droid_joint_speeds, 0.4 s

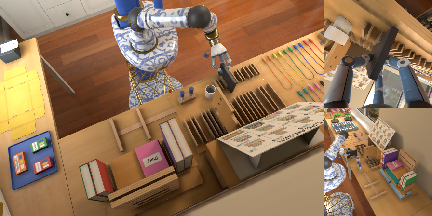R joints -35 65 44 120 63 -90 -113, 374 358 74, 84 1 -54, -1 100 0, 9, tips 0 -19 145, 6 7 141, -6 7 141. Torso joints 519. Base. Camera 929 -170 1129, -42 9 -90, 39 92 -9

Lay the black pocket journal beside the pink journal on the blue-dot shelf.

[0.02, -0.07, 0.04, 0.03, 0.05, 0.01, -0.03, 1.00, 0.000, 0.008, -0.005, 0.013, -0.009, 0.008, -0.013, -0.010, 0.009, 0.000, 0.000, 0.000, 0.000]
